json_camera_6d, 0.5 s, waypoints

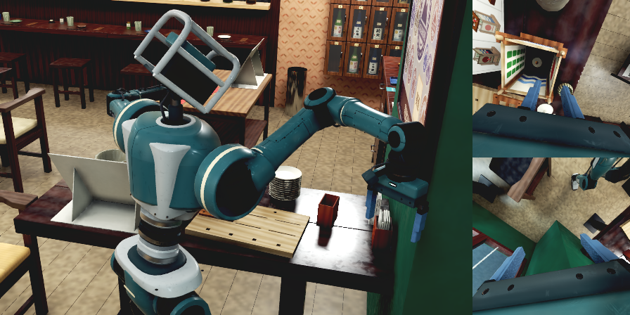R 346 148 1143, -2 91 41, -63 -34 70, 110. L -280 -80 2150, -2 91 42, 22 -41 88, 40. Base. Camera 1800, 3 -91 -41
{"right": {"position": [0.346, 0.148, 1.143], "rotation": [-0.780, 0.243, -0.577, -0.626, -0.336, 0.704], "gripper": 0.110}, "left": {"position": [-0.280, -0.080, 2.150], "rotation": [-0.975, -0.109, 0.194, 0.222, -0.410, 0.885], "gripper": 0.040}, "base": [0.000, 0.000, 0.000]}

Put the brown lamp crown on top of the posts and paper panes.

{"right": {"position": [0.347, 0.148, 1.143], "rotation": [-0.780, 0.243, -0.577, -0.626, -0.337, 0.704], "gripper": 0.110}, "left": {"position": [-0.150, -0.040, 2.025], "rotation": [-0.956, -0.140, 0.259, 0.294, -0.396, 0.870], "gripper": 0.050}, "base": [0.000, 0.000, 0.000]}
